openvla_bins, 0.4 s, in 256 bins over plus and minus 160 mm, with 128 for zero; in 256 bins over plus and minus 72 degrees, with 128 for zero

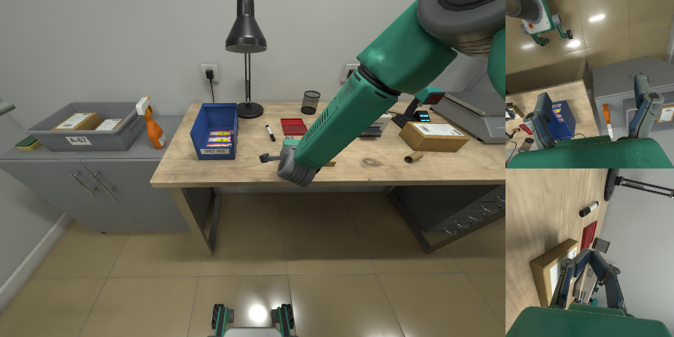R 124 -91 615, 9 -42 90, 2 -91 -42, 1. L -431 -82 255, 0 71 71, -100 0 0, 116. Base. Head 0 45. Camera 457, 0 -70 -71

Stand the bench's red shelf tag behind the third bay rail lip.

132 134 87 114 128 95 1 128 128 128 128 128 128 255 128 128 128 128 128
